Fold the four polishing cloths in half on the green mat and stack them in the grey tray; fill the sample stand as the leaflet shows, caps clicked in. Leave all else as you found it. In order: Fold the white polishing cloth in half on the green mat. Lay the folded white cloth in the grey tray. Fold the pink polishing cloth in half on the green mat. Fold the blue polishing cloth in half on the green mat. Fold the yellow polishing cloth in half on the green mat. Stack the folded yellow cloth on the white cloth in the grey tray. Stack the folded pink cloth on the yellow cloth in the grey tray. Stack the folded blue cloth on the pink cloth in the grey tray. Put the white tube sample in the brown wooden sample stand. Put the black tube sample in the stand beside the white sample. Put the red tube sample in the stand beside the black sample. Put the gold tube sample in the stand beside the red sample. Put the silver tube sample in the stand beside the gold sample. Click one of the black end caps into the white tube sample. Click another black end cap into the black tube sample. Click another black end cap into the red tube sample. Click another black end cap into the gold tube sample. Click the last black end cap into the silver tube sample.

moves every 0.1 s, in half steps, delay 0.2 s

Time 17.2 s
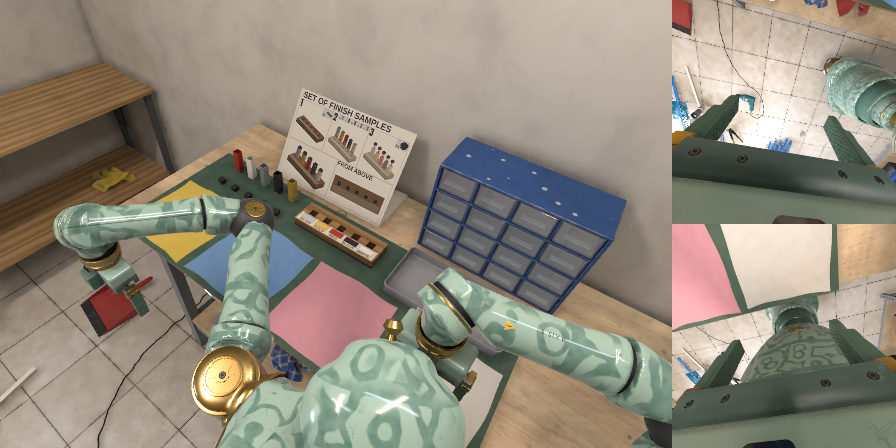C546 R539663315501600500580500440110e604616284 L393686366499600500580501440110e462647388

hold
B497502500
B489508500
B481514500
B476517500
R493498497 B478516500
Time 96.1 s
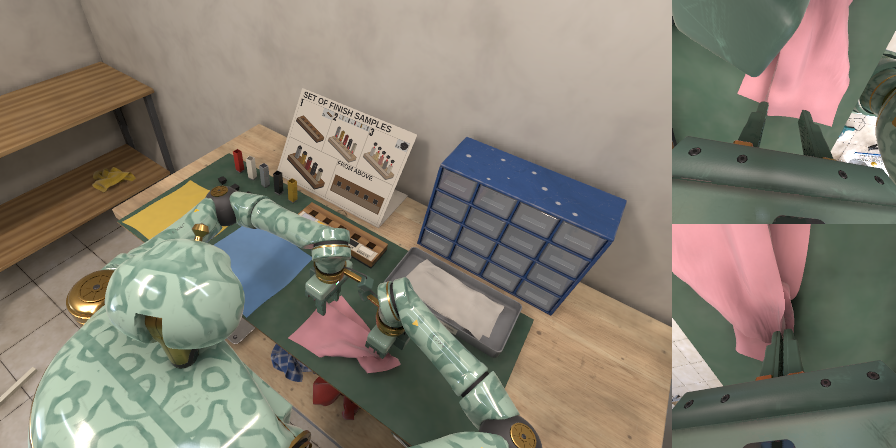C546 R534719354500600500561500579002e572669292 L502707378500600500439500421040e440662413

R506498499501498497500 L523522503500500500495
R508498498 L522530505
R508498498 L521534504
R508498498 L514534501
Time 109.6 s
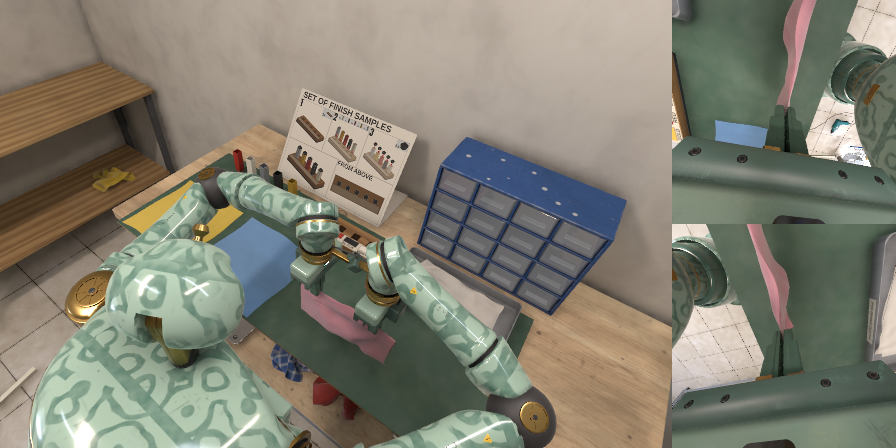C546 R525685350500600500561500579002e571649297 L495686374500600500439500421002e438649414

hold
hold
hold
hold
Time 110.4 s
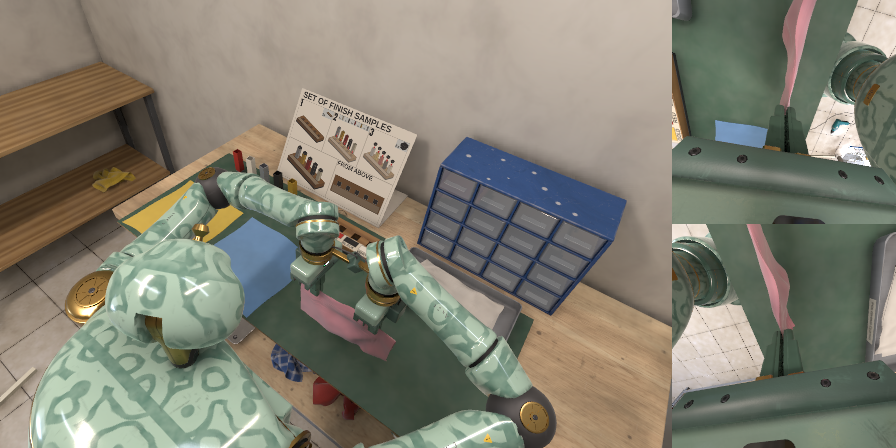C546 R525685350500600500561500579002e571649297 L495686374500600500439500421002e438649414

R503510501 L501510502
R504510502 L502510503
R503514505 L503514505
R504516507 L503516505500498500500
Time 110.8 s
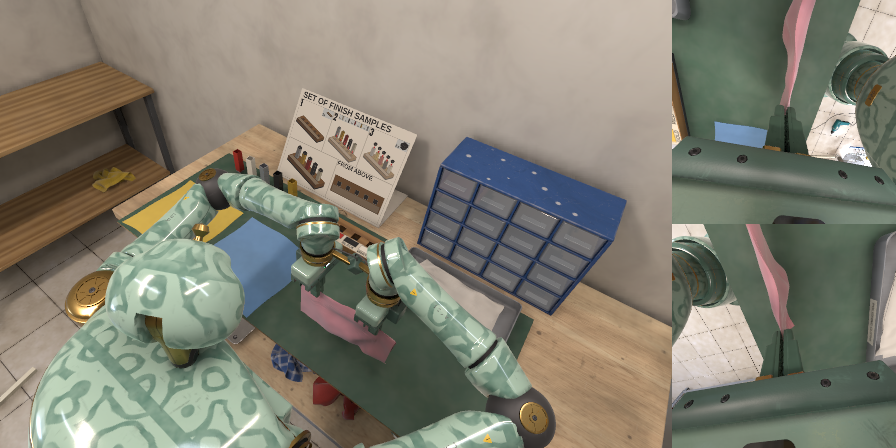C546 R526687350500600500561500579002e571651297 L495688374500600500439500421002e438650414

R507518507 L507518507
R509520511 L509518511
R512522516 L512520516
R515524521 L515522521
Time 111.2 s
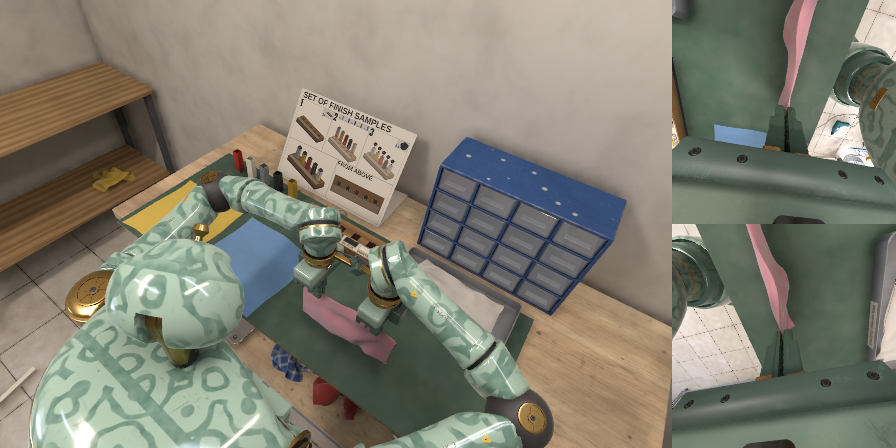C546 R527691352500600500561500579002e571653297 L497692376500600500440500420002e438652414

R519526523 L517524525
R520528525 L520526525
R521528527 L521530527
R522532529 L522532529
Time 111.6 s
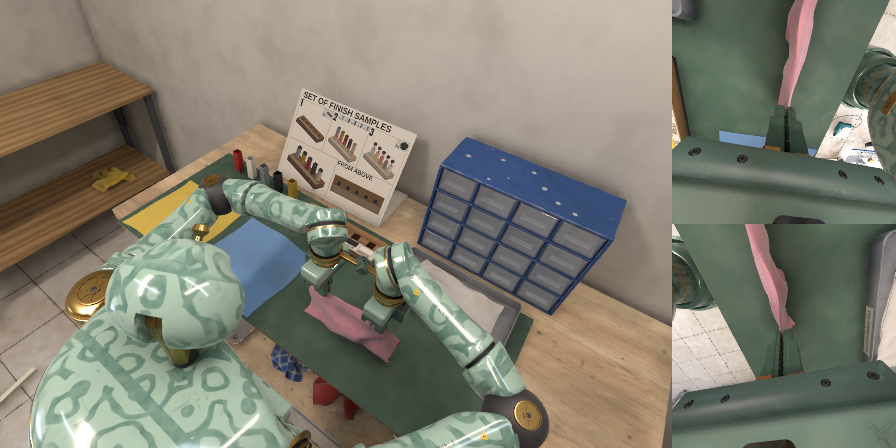C546 R531696357500600500561501579002e571656298 L500697381500600500440500420002e438655414

R523534530 L522532529
R522534529 L522532529
R522532529 L522532529
R521534527 L519534528
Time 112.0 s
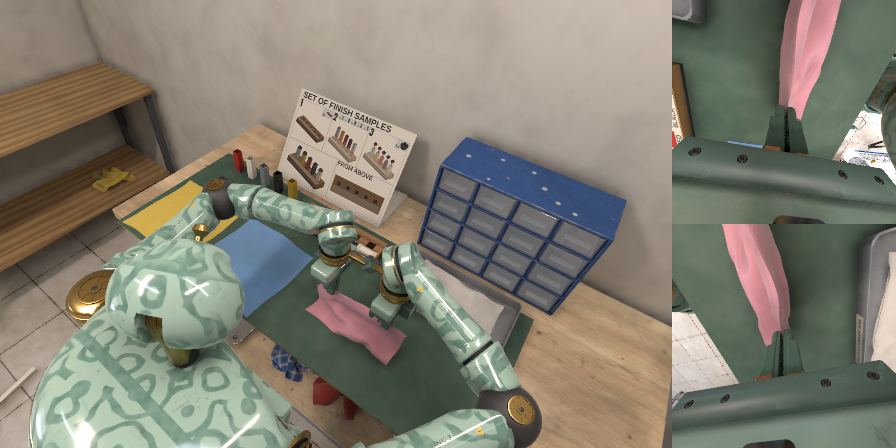C546 R536703363499600500561501579002e570659301 L505704387500600500440500420002e439658414

R519532528 L519532528
R518530526 L520528525
R519526523 L519526523
R517524520 L515524521
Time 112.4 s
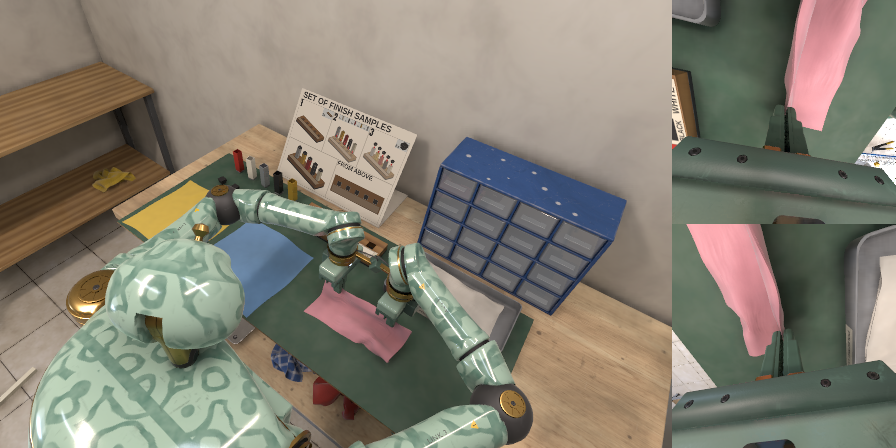C546 R540710369499600500561501579002e569662303 L509711393500600500440499420002e441662413

R513522518 L513522518
R512520516 L512520516
R511516514 L510516513
R509514511 L509512511
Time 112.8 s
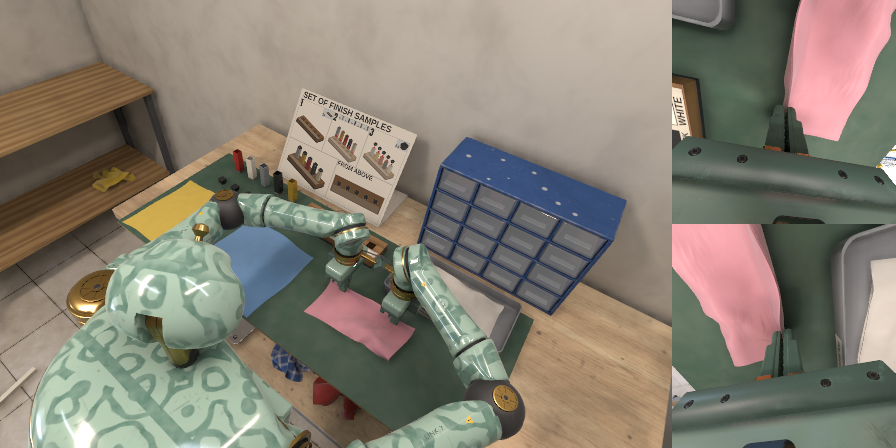C546 R544715373499600500561501579002e568665305 L513716397500600500439500420002e443664412

R505512509 L507510507
R504510507 L504510507
R504506507 L504508507
R503504505 L503506505
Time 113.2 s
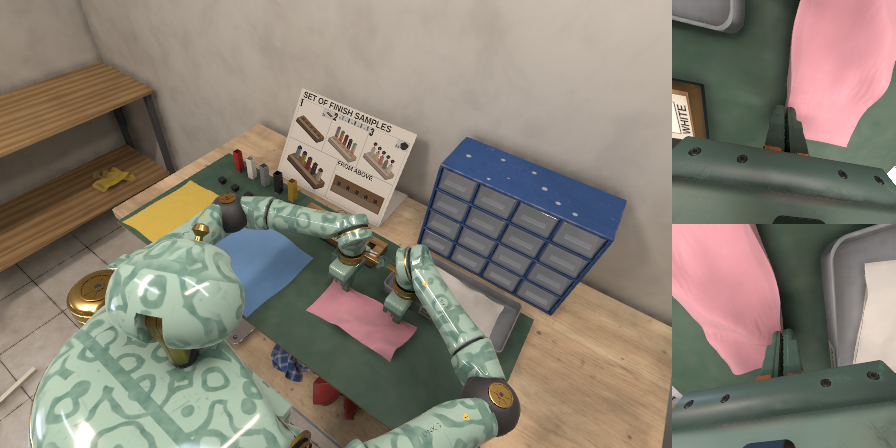C546 R545718376499600500561500579002e567666307 L514719399500600500439500420002e443665411

R501502502
hold
hold
hold
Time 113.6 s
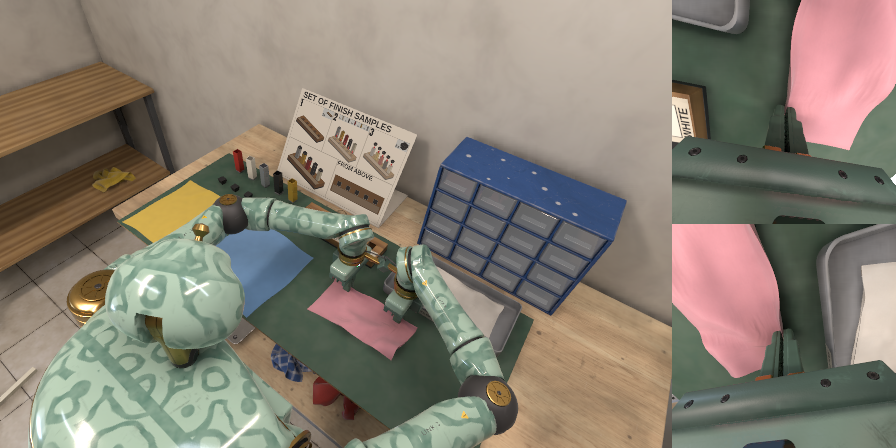C546 R546719376499600500561500579002e567666307 L515720400500600500440500420002e444666411

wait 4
R500500500
hold
hold
hold
R500498500499500498514 L501498502500500500514
R501496502499500498524 L502496503500500500524
R502494503 L502494503
R502494503 L501494502
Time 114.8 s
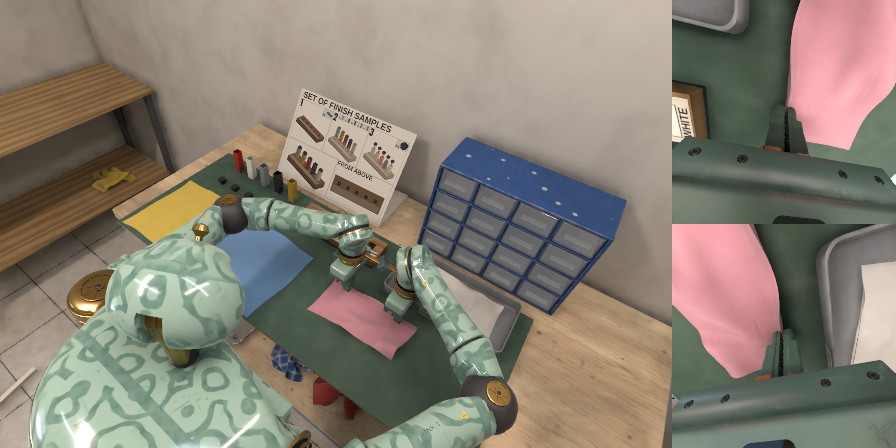C546 R546719377500600499561500579019e567666308 L515720400500600500440500420022e444666411

R500486500 L501488502
R499478498503500501507 L499478498500500500507
R495466496 L497464495
R492456491500500500505 L493456488500500500505
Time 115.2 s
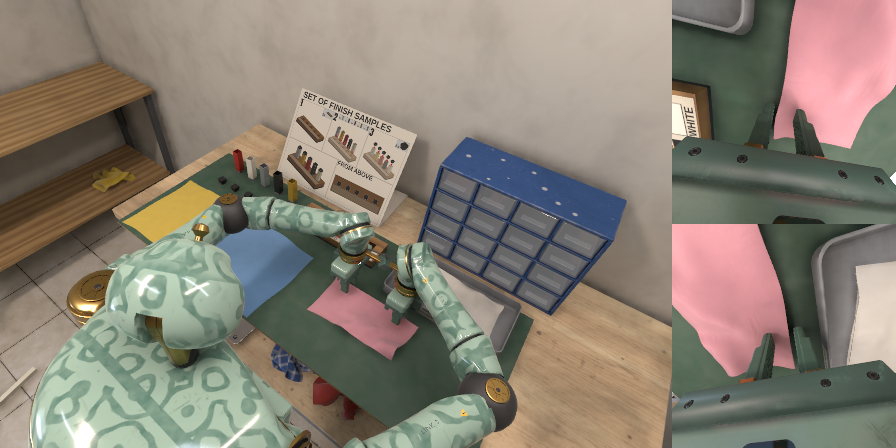C546 R546717377500600499561500579033e567665308 L515718401500600500440500420033e444664411

R485456479 L483458480
R478464471 L476464472
R477476470 L478476471
R482486478 L484486477
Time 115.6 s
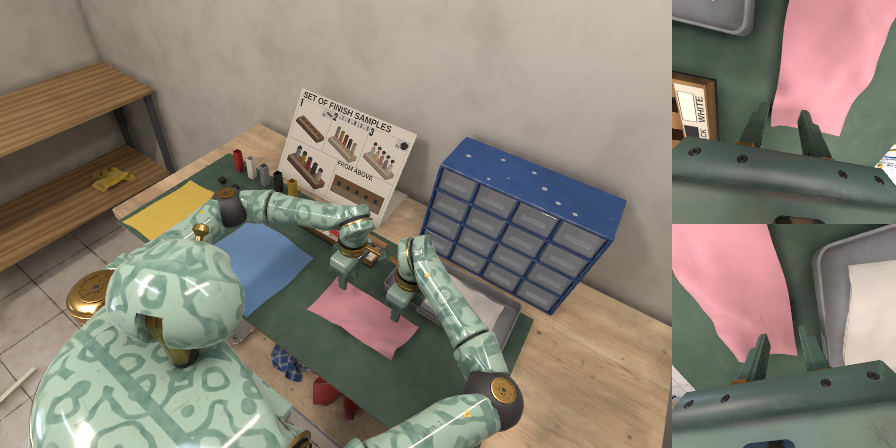C546 R544709374500600500561500579038e568660306 L513710398500600500440500420038e442660412

R492494486 L490494487
R497498495
hold
hold
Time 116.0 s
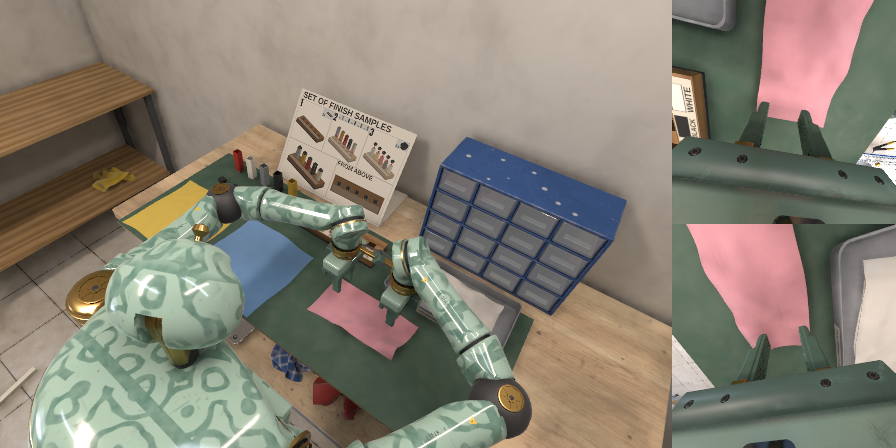C546 R541706370500600500561500579038e569660304 L510707394500600500440500420038e441659413

B500503500
B500510500
B500521500
B499533500
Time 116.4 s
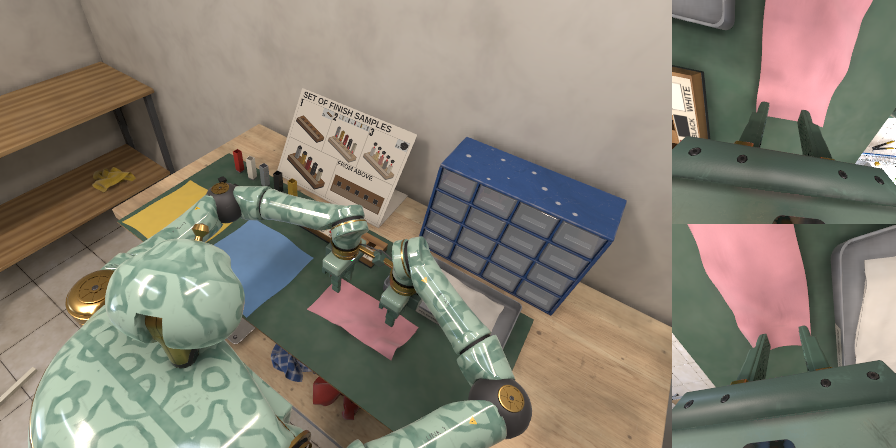C546 R540707372500600500561500579038e567660305 L509707395500600500440500420038e440659414

B499543500
B499551500
B499557500
B499562500
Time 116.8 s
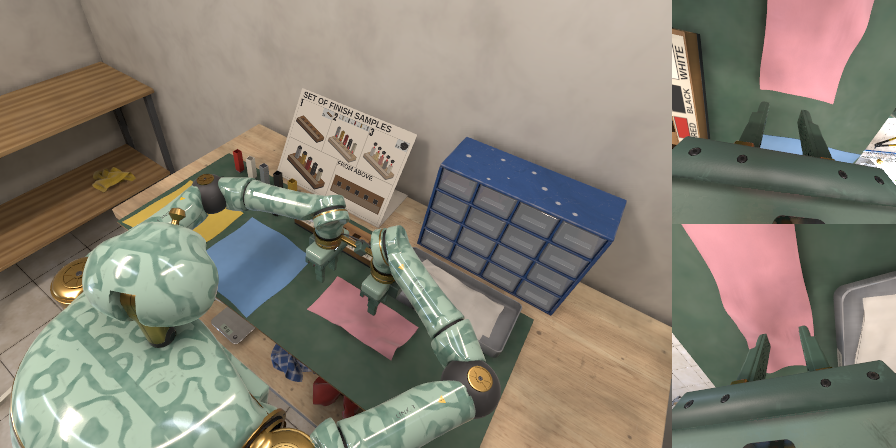C546 R527706381500600500561500579038e554660315 L496707405500600500440500420038e427659423

B499564500
B499564500
B499562500
B499557500
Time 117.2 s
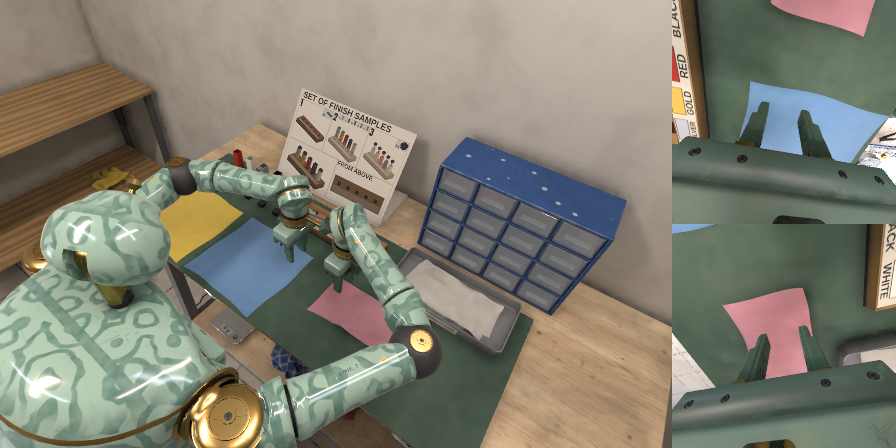C546 R506706397500600500561500579038e533660330 L475707420500600500440500420038e406659439

B499550500
B499541500
B499531500
B499520500
